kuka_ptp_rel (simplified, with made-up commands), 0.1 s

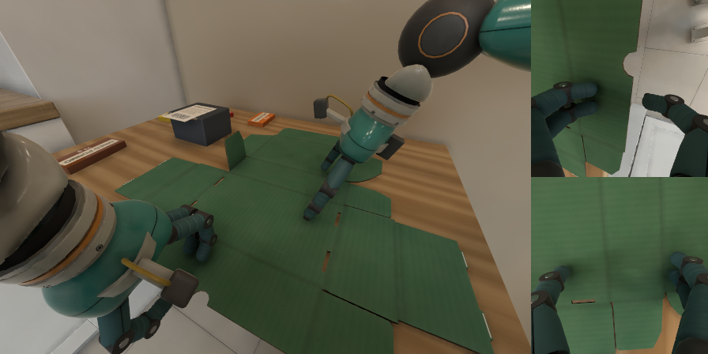R joints 74 41 -70 92 75 -62 81, 495 -23 20, 12 34 -93, 96 -27 3, 120, tips 0 -70 145, 12 67 147, -12 69 147. L joints 44 56 -67 142 28 -87 75, 306 145 -8, 36 -10 -93, -90 23 -37, 48, tips 0 33 130, 12 -31 130, -12 -32 130. Torso joints 472. Base. Head 12 35. Camera 193 18 240, 80 17 -57, 21 -98 0

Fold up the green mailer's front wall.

R: GRIP(104.6)
L: PTP_REL {A1 0.68, A2 0.08, A3 0.69, A4 -1.30, A5 1.26, A6 0.85, A7 -0.87}
L: GRIP(47.7)
